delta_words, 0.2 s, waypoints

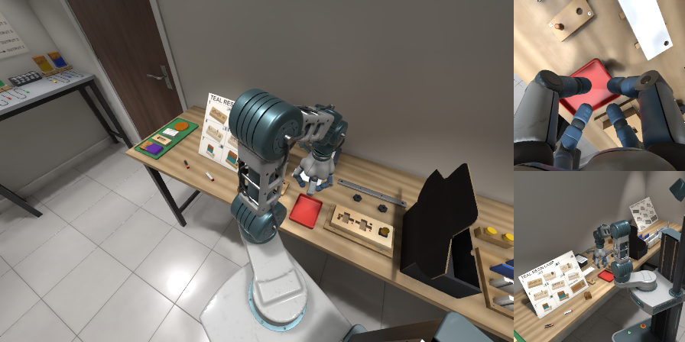R 202 589 462, 0 100 2, 95 1 -31, 36, tips 0 -28 157, 27 0 157, 0 28 158, -27 0 157. Base. Camera 698, 0 74 67, 100 0 0

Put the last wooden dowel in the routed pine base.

R left 55 down 9 away 32 ccw 3 open 1t500500500i500500500m500500500r500500500 B500500500
